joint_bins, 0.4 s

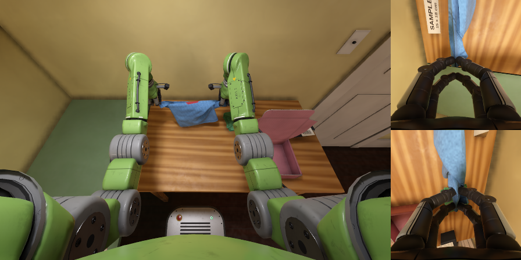R joints -6 16 59 39 132 129 139, 644 -148 232, 21 0 -98, 98 0 21, 0, tips 18 -4 147, 18 10 146, -18 7 148, -18 -7 148. L joints 1 16 58 42 48 -130 46, 644 206 232, 21 0 -98, -98 0 -21, 0, tips 19 6 148, 18 -9 148, -18 -5 147, -18 4 147. Torso joints 766. Base. Head 0 57. Camera 105 0 800, 54 0 -84, 0 -100 0

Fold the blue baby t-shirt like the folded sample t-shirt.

128 144 109 126 138 112 138 0 128 128 128 128 128 128 128 128 128 128 128 128 128 142 111 125 115 146 117 0 128 128 128 128 128 128 128 128 128 128 128 128 128 128 128 128 128 128
